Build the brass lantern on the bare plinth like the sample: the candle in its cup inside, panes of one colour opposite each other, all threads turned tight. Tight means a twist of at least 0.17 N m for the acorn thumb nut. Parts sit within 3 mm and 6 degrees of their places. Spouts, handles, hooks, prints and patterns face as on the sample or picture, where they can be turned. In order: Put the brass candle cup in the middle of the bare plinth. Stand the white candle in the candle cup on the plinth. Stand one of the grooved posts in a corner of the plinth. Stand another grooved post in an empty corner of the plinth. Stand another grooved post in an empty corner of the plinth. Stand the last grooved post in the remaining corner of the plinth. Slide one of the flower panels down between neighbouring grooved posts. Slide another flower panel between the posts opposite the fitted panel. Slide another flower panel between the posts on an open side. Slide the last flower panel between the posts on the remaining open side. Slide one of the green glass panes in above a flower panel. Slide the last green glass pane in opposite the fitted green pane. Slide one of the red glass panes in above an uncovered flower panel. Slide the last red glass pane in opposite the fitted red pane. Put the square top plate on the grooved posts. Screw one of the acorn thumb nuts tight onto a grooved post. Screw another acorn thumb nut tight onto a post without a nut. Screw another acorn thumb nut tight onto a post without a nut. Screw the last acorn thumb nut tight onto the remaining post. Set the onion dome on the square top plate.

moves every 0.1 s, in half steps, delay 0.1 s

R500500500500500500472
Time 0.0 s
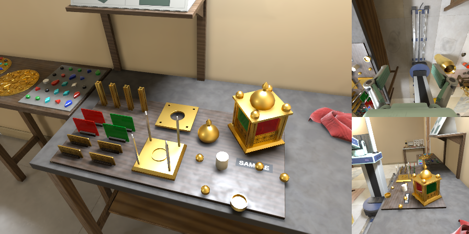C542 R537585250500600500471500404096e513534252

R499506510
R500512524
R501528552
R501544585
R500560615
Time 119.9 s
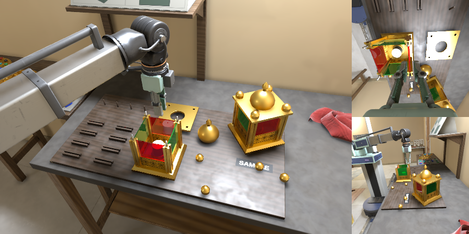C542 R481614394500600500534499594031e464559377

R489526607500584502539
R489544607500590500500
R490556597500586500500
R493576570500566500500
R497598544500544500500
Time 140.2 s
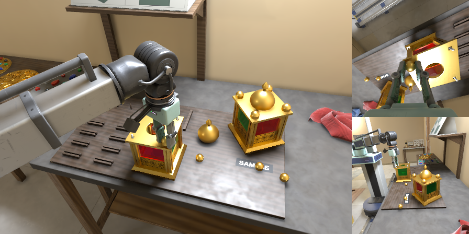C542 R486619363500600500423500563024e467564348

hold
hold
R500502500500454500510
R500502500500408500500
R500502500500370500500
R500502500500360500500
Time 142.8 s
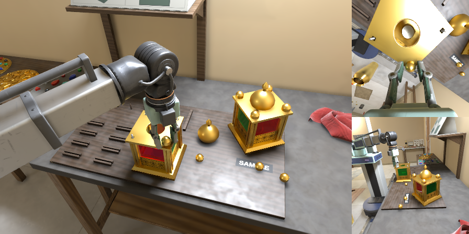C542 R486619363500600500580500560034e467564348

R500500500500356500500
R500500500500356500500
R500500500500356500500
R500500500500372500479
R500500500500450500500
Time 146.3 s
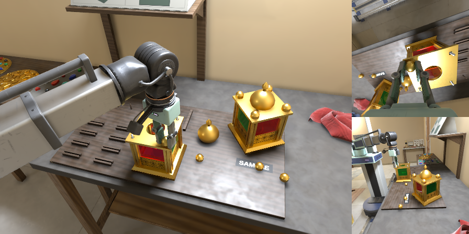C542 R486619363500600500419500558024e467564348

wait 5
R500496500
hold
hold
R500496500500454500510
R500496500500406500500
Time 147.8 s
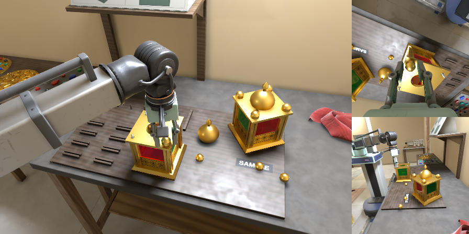C542 R486619363500600500405500467034e467564348

R500500500500356500500
R500500500500356500500
R500500500500356500500
R500500500500358500500
R500500500500358500500
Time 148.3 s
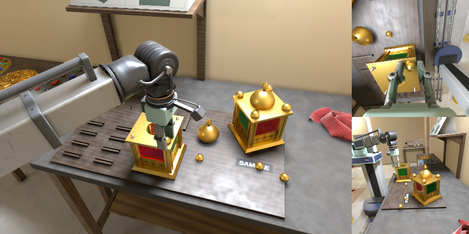C542 R486619363500600500481500402034e467564348

R500500500500356500500
R500500500500356500500
R500500500500356500500
R500500500500356500500
R500500500500356500500
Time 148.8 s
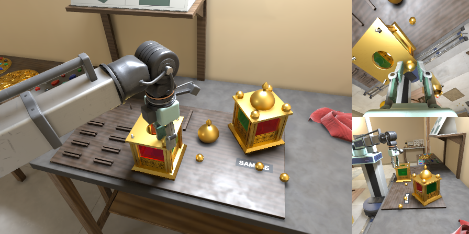C542 R486619363500600500575500434034e467564348

R500500500500356498500
R500500500500358498500
R500500500500358498500
R500500500500356500500
R500500500498356500500
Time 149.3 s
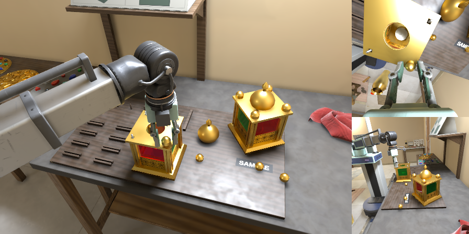C542 R486619363500600500598500522034e467564348

R500500500500356500500
R500500500500356500500
R500500500500356500500
R500500500500356500500
R500500500500358500500
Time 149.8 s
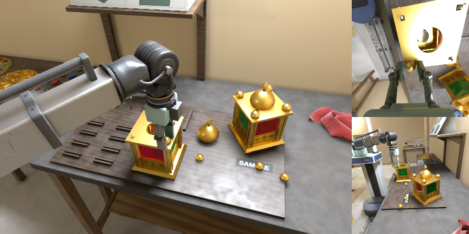C542 R487619363500600500529500596034e467564348

R500500500500372500480
R500500500500450500500
R500500500500538500500
R500500500500608500500
R500500500500634500500
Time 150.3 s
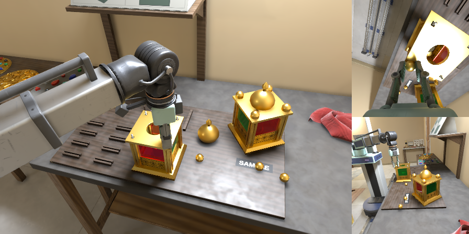C542 R487619363500600500487500599024e467564348

R500500500500642500500
R500500500500644500500
R500500500500644500500
R500500500500644500500
R500500500500644500500
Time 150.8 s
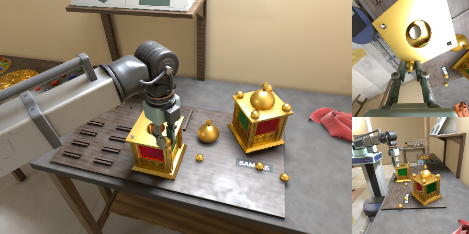C542 R486619363500600500579500562024e467564348

R500500500500644500500
R500500500500644500500
R500500500500644500500
R500500500500644500500
R500500500500642500500
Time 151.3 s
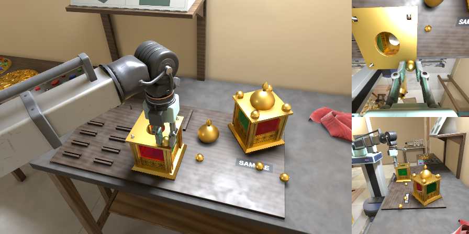C542 R486619363500600500588500453024e467564348

R500500500500642500500
R500500500500644500500
R500500500500644500500
R500500500500644500500
R500500500500644500500
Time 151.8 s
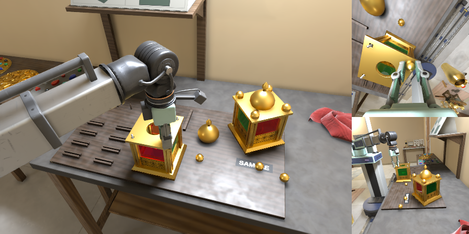C542 R486619363500600500504500400024e467564348

R500500500500644500500
R500500500500644500500
R500500500500644500500
R500500500500644500500
R500500500500644500500
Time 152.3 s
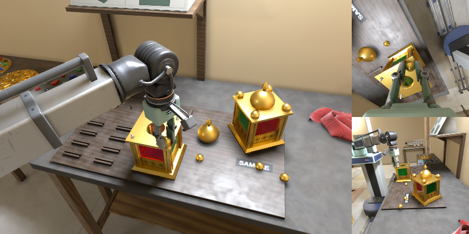C542 R486619363500600500422500438024e467564348

R500500500500644500500
R500500500500644500500
R500500500500644500500
R500498500500636500500
R500498500500596500500
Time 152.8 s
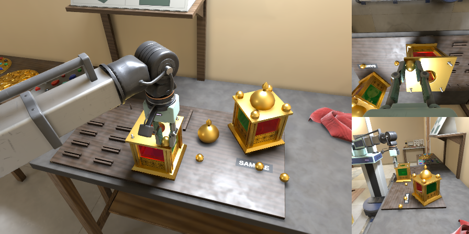C542 R486619363500600500411500546024e467564348

R500498500500552500500
hold
hold
hold
hold
R500498500500454500510
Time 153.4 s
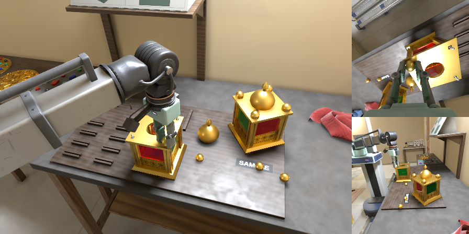C542 R487619363500600500424500565024e467564348

R500498500500406500500
R500498500500370500500
R500500500500360500500
R500500500500358500500
R500500500500356500500
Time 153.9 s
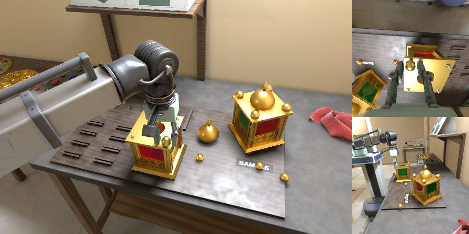C542 R487619363500600500400500498034e467564348

R500500500500356500500
R500500500500356500500
R500500500500356500500
R500500500500356500500
R500500500500358500500
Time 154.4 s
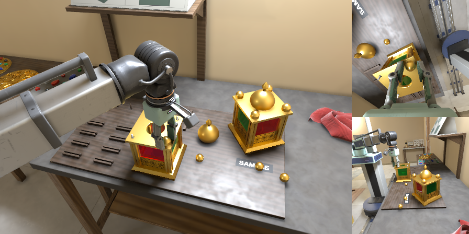C542 R487619363500600500443500418034e467564348

R500500500500358500500
R500500500500356500500
R500500500500356500500
R500500500500356500500
R500500500500356500500
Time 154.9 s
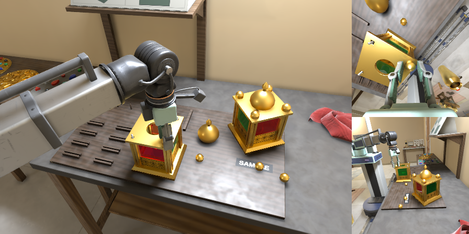C542 R487619363500600500552500414034e467564348

R500500500500356500500
R500500500500356500500
R500500500500358500500
R500500500500358500500
R500500500500356500500
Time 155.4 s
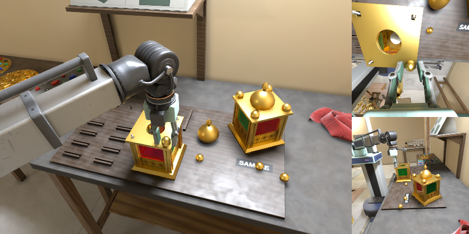C542 R487619363500600500600500502034e467564348

R500500500500356498500
R500500500500356498500
R500500500500356498500
R500500500500356500500
R500500500500356500500
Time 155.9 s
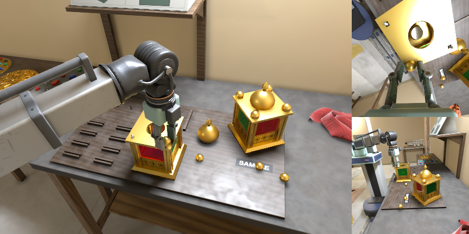C542 R487619363500600500548500587034e467564348

R500500500500358500500
R500500500500372500479
R500500500500450500500
R500500500500538500500
R500500500500608500500
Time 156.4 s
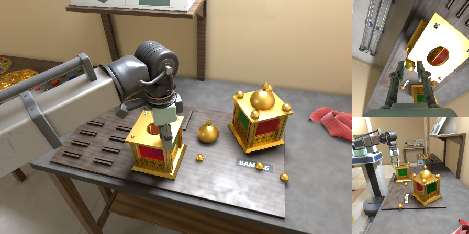C542 R487619363500600500471500596024e467564348

R500500500500634500500
R500500500500642500500
R500500500500644500500
R500500500500644500500
R500500500500644500500
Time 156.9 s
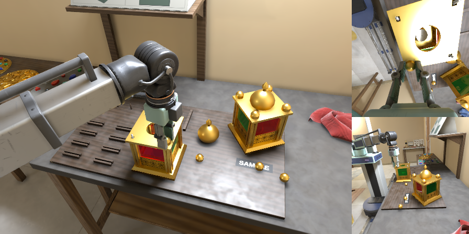C542 R487619363500600500555500583024e467564348

R500500500500644500500
R500500500500644500500
R500500500500644500500
R500500500500644500500
R500500500500644500500
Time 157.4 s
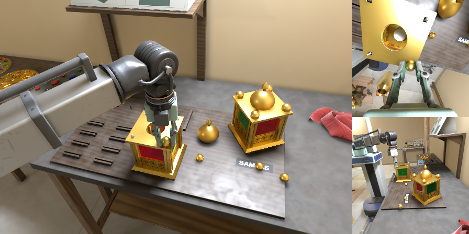C542 R486619363500600500599500483024e467564348

R500500500500644500500
R500500500500642500500
R500500500500642500500
R500500500500644500500
R500500500500644500500
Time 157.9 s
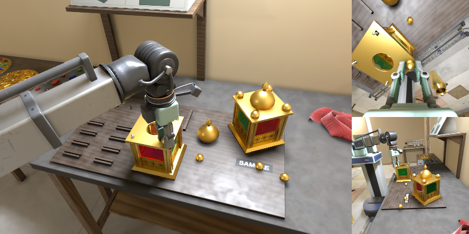C542 R486619363500600500535500406024e467564348

R500500500500644500500
R500500500500644500500
R500500500500644500500
R500500500500644500500
R500500500500644500500
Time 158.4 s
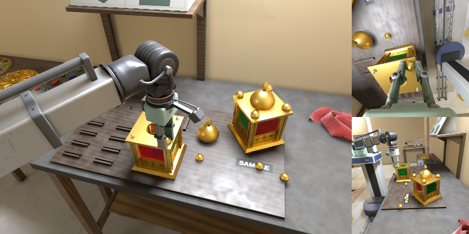C542 R486619363500600500445500417024e467564348

R500500500500644500500
R500500500500644500500
R500500500500644500500
R500500500500644500500
R500500500500636500500
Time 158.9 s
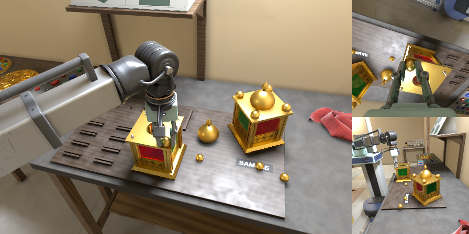C542 R486619363500600500401500517024e467564348

R500500500500596500500
R500500500500552500500
hold
hold
hold
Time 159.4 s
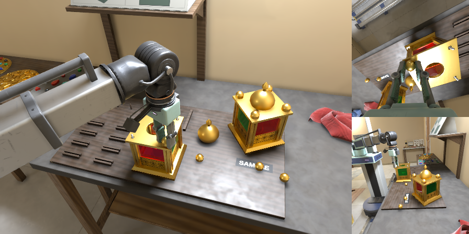C542 R487619363500600500424500565024e467564348

hold
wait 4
R500500500500454500510
R500500500500406500500
R500500500500370500500
R500500500500360500500
